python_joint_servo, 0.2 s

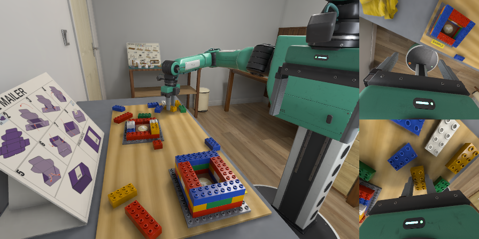R joints 110 103 -116 120 -97 87 -98, 364 -548 36, 0 0 -100, -90 -44 0, 30. L joints 107 40 -83 118 -69 100 -99, 455 132 259, 0 0 -100, 0 -100 0, 110. Torso joints 521. Base. Camera 799 264 389, -47 -77 -42, -86 51 3
right.servo_j([1.922, 1.801, -2.020, 2.099, -1.694, 1.516, -1.704])
right.gripper.move(0.030)
left.servo_j([1.876, 0.691, -1.445, 2.056, -1.209, 1.739, -1.731])
left.gripper.move(0.110)
torso.move(0.521)
base.move(0.000, 0.000, 0.000)

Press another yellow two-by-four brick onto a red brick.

right.servo_j([1.939, 1.730, -1.964, 2.075, -1.642, 1.578, -1.562])
right.gripper.move(0.020)
left.servo_j([1.875, 0.692, -1.445, 2.055, -1.210, 1.739, -1.733])
